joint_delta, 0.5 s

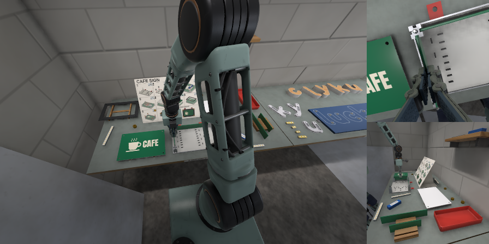R joints -12 27 6 123 -4 31 21, 413 121 76, 0 1 -100, -1 -100 -1, 3. Torso joints 378. Base. Head -8 50. Camera -4 124 690, 63 -9 -77, -15 -99 0

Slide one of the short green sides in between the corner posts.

R495531495502495467504497 B500500500
